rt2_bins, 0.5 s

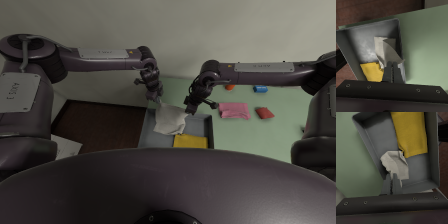R 424 -116 278, 4 10 -99, -93 37 0, 3. L 494 61 277, -4 -10 -99, 93 -37 0, 2. Base. Head 0 62. Camera 122 -1 844, 47 0 -89, 0 -100 0

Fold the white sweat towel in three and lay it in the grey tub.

0 107 137 115 128 128 128 255 107 136 113 128 128 128 255 128 128 128 128 128
